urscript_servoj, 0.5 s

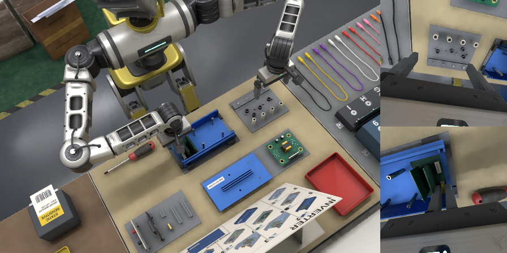R joints 80 30 -91 121 -100 89 -91, 327 -67 38, 0 0 -100, 4 -100 0, 10. L joints 100 76 -94 124 -85 93 -132, 345 305 121, 0 0 -100, 0 -100 0, 110. Torso joints 345. Base. Camera 835 -209 1155, -43 17 -89, 48 87 -7
servoj([1.4026, 0.5295, -1.5901, 2.1198, -1.7528, 1.5584, -1.5881]) # right
rq_move(232) # right
servoj([1.7367, 1.3310, -1.6383, 2.1725, -1.4855, 1.6254, -2.2982]) # left
rq_move(0) # left
set_torso([0.345])
set_base([0.000, 0.000, 0.0000])

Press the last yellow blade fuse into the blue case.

servoj([1.4782, 0.5917, -1.5132, 2.0543, -1.6406, 1.6117, -1.7222]) # right
rq_move(209) # right
set_base([0.000, 0.000, -0.0002])
